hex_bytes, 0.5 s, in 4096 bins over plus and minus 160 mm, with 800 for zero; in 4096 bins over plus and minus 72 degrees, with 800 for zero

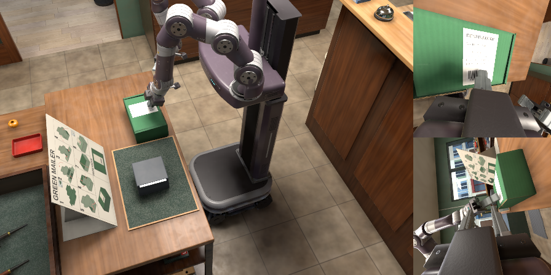R -221 1127 1278, -30 0 -96, 0 100 0, 40. L -242 1179 1139, -35 89 30, -24 -39 89, 0. Base. Camera 1270, 0 78 63, 100 0 0

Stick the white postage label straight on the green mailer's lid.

80080080080080080091D81D843771800800800FFF800800800
